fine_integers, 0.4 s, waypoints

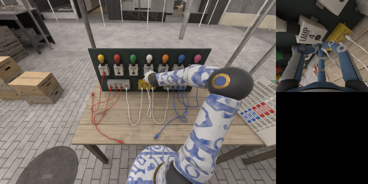R 680 67 271, 84 5 -54, -54 -1 -84, 9, tips 0 -9 145, 14 4 147, -13 5 147. Base. Head 0 46. Camera 21 151 774, 70 0 -72, 0 -100 0
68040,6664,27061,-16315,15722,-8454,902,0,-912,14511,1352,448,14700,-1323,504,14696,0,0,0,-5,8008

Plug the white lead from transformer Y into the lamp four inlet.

68560,6586,26933,-16326,15711,-8432,0,0,-543,14334,64,65,14104,-122,86,14096,-1,-7,0,-27,8003
